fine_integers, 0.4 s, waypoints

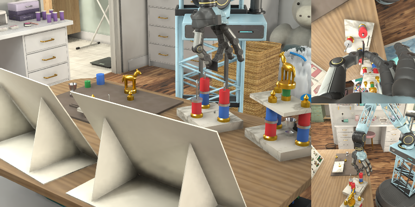R 664 5 209, 7 8 -99, -53 85 3, 0, tips 0 -12 175, 30 95 176, 0 10 178, -30 95 176. Camera 2351 1 659, -94 -10 -34, -10 99 -2
66395,510,20935,-8305,29345,865,0,0,-1167,17535,3034,9500,17610,0,952,17782,-3034,9548,17585

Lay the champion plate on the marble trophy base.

67013,4867,12057,-7782,29348,1008,0,0,126,16943,3034,9539,17643,0,-1240,16679,-3034,9555,17578
